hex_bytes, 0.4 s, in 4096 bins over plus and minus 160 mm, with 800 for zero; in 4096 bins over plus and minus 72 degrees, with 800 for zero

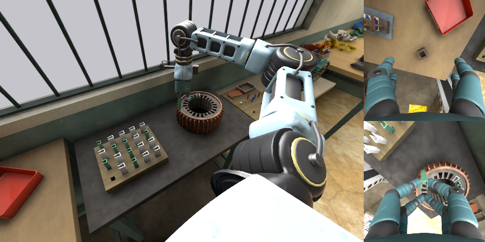R 6 375 516, -1 100 -1, 10 1 100, 9, tips 19 -13 131, 19 12 131, -19 6 130, -19 -6 130. L -539 305 -2, 0 100 0, 66 0 75, 112, tips 19 66 131, 19 -66 131, -19 -66 131, -19 66 131. Base. Head -49 46. Camera 592, 0 72 69, 100 0 0

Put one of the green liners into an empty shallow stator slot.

6D799F86D80180B64CFFF800800800800800800800800800800800800800800800800800800000800800800800800800800800800800800800800800800800800
